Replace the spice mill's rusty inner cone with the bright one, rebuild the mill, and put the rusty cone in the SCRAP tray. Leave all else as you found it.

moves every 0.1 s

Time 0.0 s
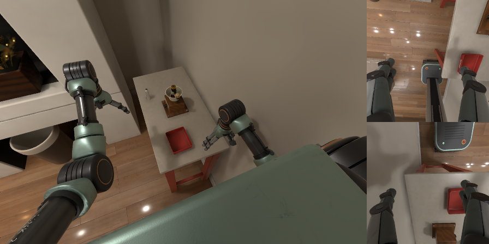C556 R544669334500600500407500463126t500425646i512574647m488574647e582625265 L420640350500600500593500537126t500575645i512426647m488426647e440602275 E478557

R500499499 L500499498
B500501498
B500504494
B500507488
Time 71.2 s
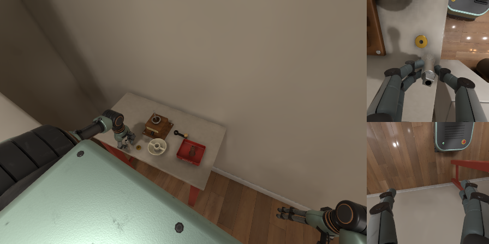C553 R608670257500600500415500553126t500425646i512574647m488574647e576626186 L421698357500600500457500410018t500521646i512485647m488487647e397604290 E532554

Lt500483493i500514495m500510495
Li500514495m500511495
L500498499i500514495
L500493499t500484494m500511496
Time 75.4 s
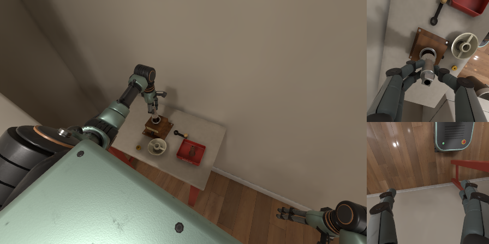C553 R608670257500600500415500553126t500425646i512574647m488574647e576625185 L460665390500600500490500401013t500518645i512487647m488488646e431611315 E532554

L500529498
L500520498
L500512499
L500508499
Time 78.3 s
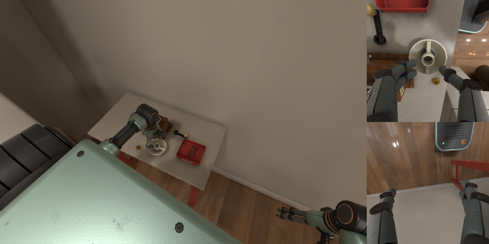C553 R608670257500600500415500553126t500425646i512574647m488574647e576626186 L463687352500600500455500410044t500531646i512470646m488470647e420621286 E532554

L500516495
hold
L499502499
hold
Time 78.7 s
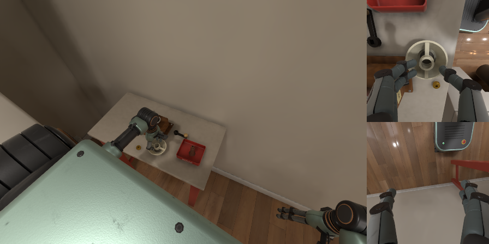C553 R608670257500600500415500553126t500425646i512574647m488574647e576626186 L463690352500600500455500411044t500531646i512470646m488470647e421622285 E532554

hold
L500501499t500499500
L500505499500499500500t500494499i500504500m500504500
L500511500t500498500i500502500m500502500
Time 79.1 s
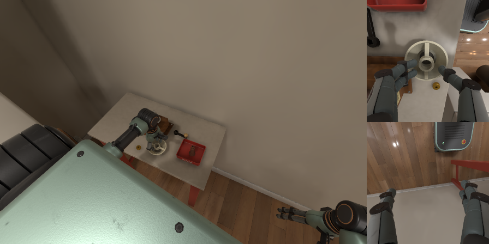C553 R608670257500600500415500553126t500425646i512574647m488574647e576626186 L463692352500600500455500411040t500528645i512472646m488471647e422623285 E532554

L500514500501499500500t500493498i500505499m500506499
L500512500t500501500i500500501m500500501
L500508499i500499500m500499500
L500503499
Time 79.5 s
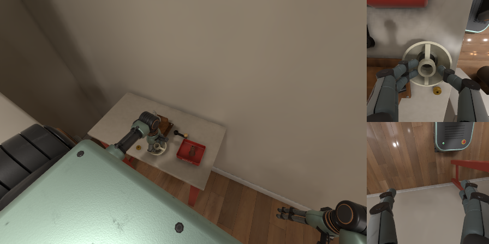C553 R608670257500600500415500553126t500425646i512574647m488574647e576626186 L463696352500600500456500410038t500528645i512473647m488473647e424624284 E532554

Li500499500
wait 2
Lt500496500i500505500m500505500
hold
Lt500496500i500505500
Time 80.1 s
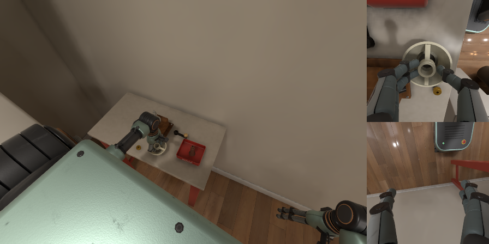C553 R608670257500600500415500553126t500425646i512574647m488574647e576626186 L463696352500600501456500410034t500526645i512475647m488475646e424624284 E532554

Lt500496500i500505500m500505500
Lt500496500i500501500m500505500
Lt500497499i500503499m500502499
L499500499t500489496i500509497m500508497
Lt500481493i500515495m500514495
L499496499t500480492i500517495m500516495
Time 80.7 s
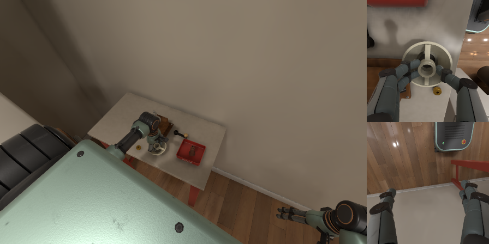C553 R608670257500600500415500553126t500425646i512574647m488574647e576626186 L463697352500600501456500410028t500522645i512478646m488478646e424624284 E532554

L500491499t500480492i500517495m500516495
L500481501
L499469503
L499459507
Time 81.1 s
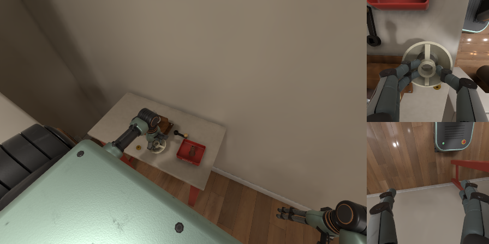C553 R608670257500600500415500553126t500425646i512574647m488574647e576626186 L463689353500600501456500410027t500522645i512478646m488478646e421622285 E532554

L498454513
L498451520
L498453525
L498454528
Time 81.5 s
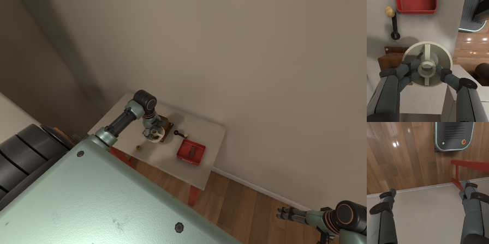C553 R608670257500600500415500553126t500425646i512574647m488574647e576626186 L462669361500600501456501410027t500522645i512478646m488478646e417616296 E532554

L497456528
L497458529
L497459532
L497464534
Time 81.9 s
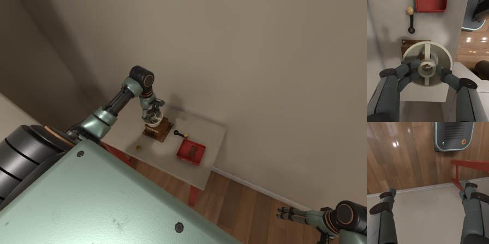C553 R608670257500600500415500553126t500425646i512574647m488574647e576626185 L461651375500600500456500410027t500522645i512478646m488478646e419610309 E532554

L497473534
L498488530
L498506521
L499520511500500500500
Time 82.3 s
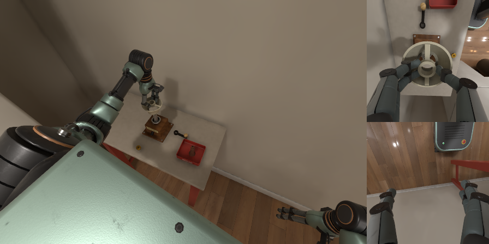C553 R608670257500600500415500553126t500425646i512574647m488574647e576625185 L460647387500600500456500410027t500522645i512478646m488478646e426607317 E532554

L499529504
L499529499
L500521497
L500510499
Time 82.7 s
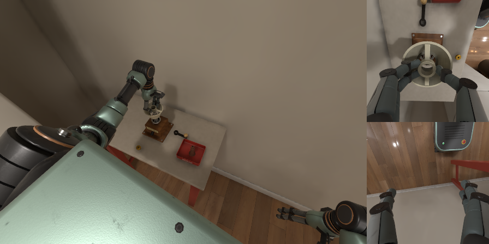C553 R608670257500600500415500553126t500425646i512574647m488574647e576625185 L460658389500600500456500410027t500522645i512478646m488478646e429609316 E532554

L500503499
hold
hold
hold
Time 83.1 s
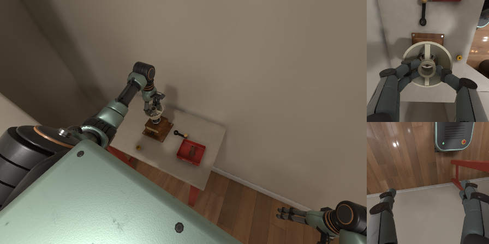C553 R608670257500600500415500553126t500425646i512574647m488574647e576626185 L460659389500600500456500410027t500522645i512478646m488478646e430610316 E532554

L500502499500501500500
L500506499
L500512499500501500500
L500516499501502500500
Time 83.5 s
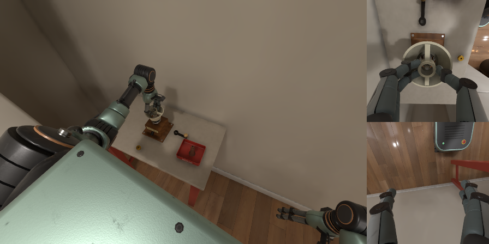C553 R608670257500600500415500553126t500425646i512574647m488574647e576626185 L460664389500600500454500411027t500522645i512478646m488478646e431611315 E532554

L500515499
L500512499
L500510499
L500509499
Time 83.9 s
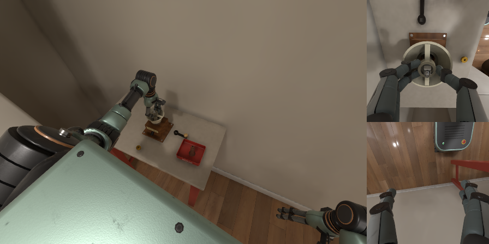C553 R608670257500600500415500553126t500425646i512574647m488574647e576626185 L460670389500600500454500411027t500522645i512478646m488479646e432612314 E532554

L500507499
L500505499
L500502499
hold
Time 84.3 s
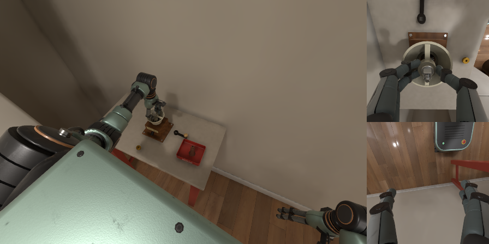C553 R608670257500600500415500553126t500425646i512574647m488574647e576626185 L460672389500600500454500411027t500522645i512478646m488479646e433612314 E532554

hold
L500500499500499500500t500490497i500509498m500508498
Lt500501500i500501500m500501500
L500499499500498500500t500501500i500499500m500499500
Lt500502500i500497500m500497500
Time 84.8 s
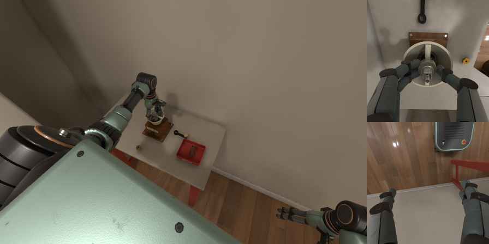C553 R608670257500600500415500553126t500425646i512574647m488574647e576626186 L460672389500600500455500411030t500525645i512477647m488478646e433612314 E532554

L499494498t500503500i500496500m500496500
L499488498t500503500i500496500m500496500
L499477499i500496500
L500469499t500502500m500498500
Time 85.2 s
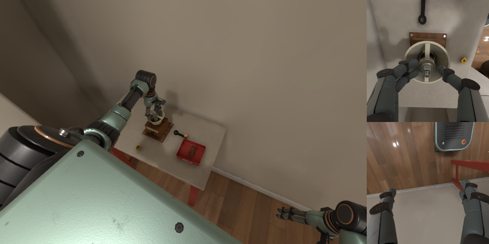C553 R608670257500600500415500553126t500425646i512574647m488574647e576626185 L460668389500600500456500410037t500528645i512473647m488473646e431612314 E532554

L503469498
L508477496499499500500m500499500
L519490494t500501500m500499500
L529505492500499500500
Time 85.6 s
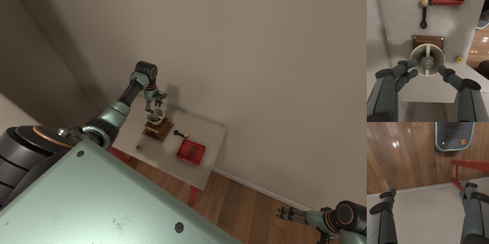C553 R608670257500600500415500553126t500425646i512574647m488574647e576626185 L464659388500600500456500410040t500529645i512471647m488472646e433611316 E532554

L535518491500498500500
L537528489500498500500
L534535490500498500500
L531540491501498500500
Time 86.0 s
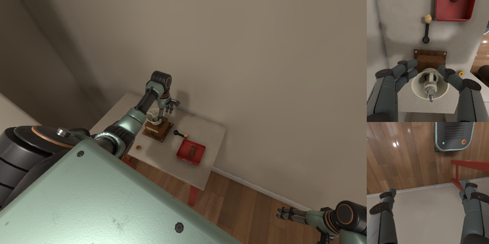C553 R608670257500600500415500553126t500425646i512574647m488574647e575626185 L479670384500600499459499409040t500529645i512471647m488472646e446616312 E532554

L525543493501498500500
L519544494
L513542495500499500500
L507537497500498500500
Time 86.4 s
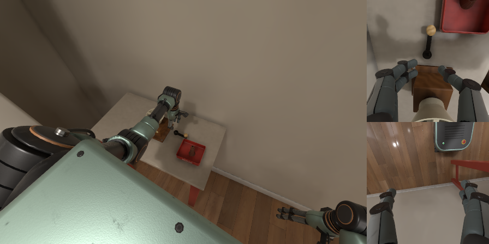C553 R608670257500600500415500553126t500425646i512574647m488574647e575626185 L488689382499600500461499408041t500529645i512471647m488472646e456618310 E532554

L503526498
L500515499
L499506499
hold
